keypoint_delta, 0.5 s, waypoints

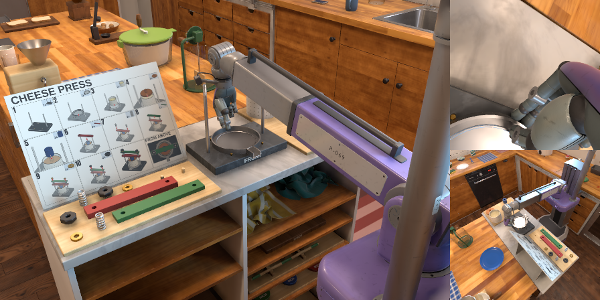R -15 652 1262, 24 84 -49, -23 54 81, 3, tips 15 36 122, 23 53 121, 7 54 122, -8 29 64, -17 31 56. Camera 698, -2 50 86, 100 3 0

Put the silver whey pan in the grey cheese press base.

R501474501500496494498503506t500497499i500507502m500505500r500500502l500500502
